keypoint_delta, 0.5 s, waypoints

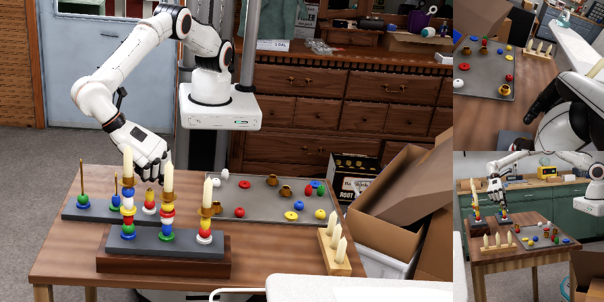R -143 742 1277, 10 97 23, 94 -1 -35, 17, tips 22 39 177, 22 90 178, 9 64 90, -14 60 81, -31 59 73. Camera 874, 4 45 89, 100 -8 0

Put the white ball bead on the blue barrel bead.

R551512570524494520525494496t499496500i499507500m500499512r500498510l501497509
